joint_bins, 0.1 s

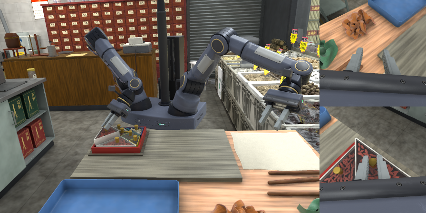R joints -19 45 24 113 84 -73 130, 493 -58 104, 68 -35 -65, -46 -89 0, 16. L joints 31 34 -46 64 71 84 71, 485 590 199, 73 -35 -59, -44 -90 0, 40. Torso joints 450. Camera 1281 583 538, -85 -40 -34, -41 91 -5

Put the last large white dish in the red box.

128 131 127 128 125 129 131 0 128 128 128 128 128 128 128 94 128
